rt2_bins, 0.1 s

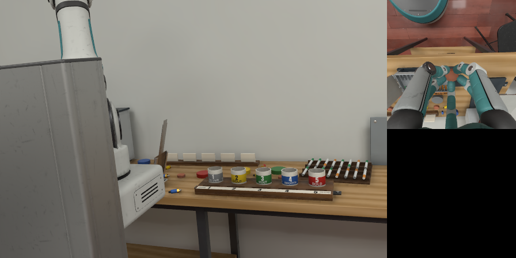R 446 304 97, 4 2 -100, 81 58 4, 23, tips 0 -19 146, 18 -6 147, 12 16 147, -12 16 147, -18 -6 147. Base. Camera -591 -510 427, 91 38 -18, 37 -92 -9

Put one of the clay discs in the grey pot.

0 122 110 129 128 128 126 241 128 128 128 128 128 128 128 128 128 128 128 128 128 128 128 128 128 128
